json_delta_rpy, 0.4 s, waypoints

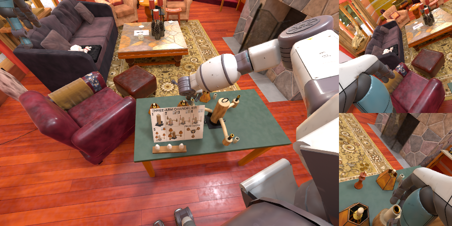R 628 -435 808, 2 -1 -100, 27 -96 2, 31, tips 21 33 153, 34 85 155, 9 84 154. L 688 166 1335, 0 0 -100, -100 0 0, 119, tips 22 14 152, 30 -130 154, 6 -130 154. Base. Camera 131 -31 1510, 54 -25 -81, -42 -91 0

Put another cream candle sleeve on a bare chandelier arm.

{"right": {"position": {"x": 0.0, "y": 0.1, "z": 20.2}, "grip": 0.31, "thumb": {"thumb_x": -0.1, "thumb_y": -3.5, "thumb_z": -0.1}, "index": {"index_x": 0.0, "index_y": 1.2, "index_z": 0.0}, "middle": {"middle_x": 0.0, "middle_y": 3.3, "middle_z": 0.1}}, "left": {"position": {"x": -0.3, "y": 0.2, "z": 0.4}, "rotation": {"roll": 0.0, "pitch": 0.2, "yaw": 0.0}}, "base": {"forward": 0.3, "left": 0.6, "turn_left": 0.0}}
